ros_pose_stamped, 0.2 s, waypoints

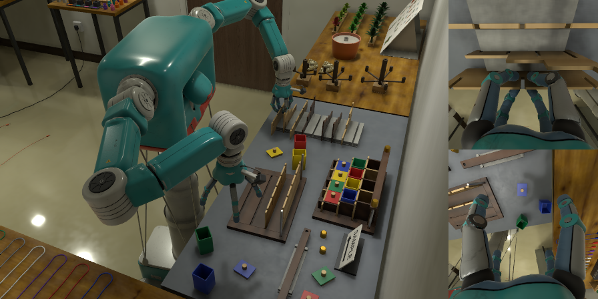R 327 -383 289, -1 -1 -100, -91 -41 1, 126, tips 0 -73 123, 72 0 123, 0 72 123, -72 0 123. L 339 391 63, -1 0 -100, 58 -81 -1, 22, tips 0 18 123, 18 0 123, 0 -18 123, -18 0 123. Base. Camera 547 -1099 1045, -24 74 -62, 96 26 -5
right_pose: {position: {x: 0.3271, y: -0.3832, z: 0.2891}, orientation: {x: 0.841, y: -0.541, z: -0.001, w: 0.007}}
right_gripper: {position: 0.1261}
right_thumb: {thumb_x: 0.0000, thumb_y: -0.0726, thumb_z: 0.1232}
right_index: {index_x: 0.0724, index_y: 0.0000, index_z: 0.1233}
right_middle: {middle_x: 0.0000, middle_y: 0.0725, middle_z: 0.1232}
right_ring: {ring_x: -0.0724, ring_y: 0.0000, ring_z: 0.1233}
left_pose: {position: {x: 0.3394, y: 0.3909, z: 0.0626}, orientation: {x: -0.952, y: -0.307, z: 0.004, w: 0.004}}
left_gripper: {position: 0.0221}
left_thumb: {thumb_x: 0.0000, thumb_y: 0.0178, thumb_z: 0.1230}
left_index: {index_x: 0.0181, index_y: 0.0000, index_z: 0.1231}
left_middle: {middle_x: 0.0000, middle_y: -0.0177, middle_z: 0.1231}
left_ring: {ring_x: -0.0176, ring_y: 0.0000, ring_z: 0.1229}
base: {forward: 0.0000, left: 0.0000, turn_left: 0.000}

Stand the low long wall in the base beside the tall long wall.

right_pose: {position: {x: 0.3262, y: -0.3840, z: 0.2890}, orientation: {x: 0.841, y: -0.540, z: -0.003, w: 0.007}}
right_thumb: {thumb_x: 0.0000, thumb_y: -0.0725, thumb_z: 0.1232}
right_index: {index_x: 0.0723, index_y: 0.0000, index_z: 0.1233}
right_middle: {middle_x: 0.0000, middle_y: 0.0723, middle_z: 0.1233}
right_ring: {ring_x: -0.0723, ring_y: 0.0000, ring_z: 0.1233}
left_pose: {position: {x: 0.3394, y: 0.3909, z: 0.0627}, orientation: {x: -0.952, y: -0.307, z: 0.004, w: 0.004}}
left_gripper: {position: 0.0131}
left_thumb: {thumb_x: 0.0000, thumb_y: 0.0128, thumb_z: 0.1230}
left_index: {index_x: 0.0131, index_y: 0.0000, index_z: 0.1231}
left_middle: {middle_x: 0.0000, middle_y: -0.0127, middle_z: 0.1231}
left_ring: {ring_x: -0.0137, ring_y: 0.0000, ring_z: 0.1229}
base: {forward: 0.0000, left: 0.0000, turn_left: 0.001}
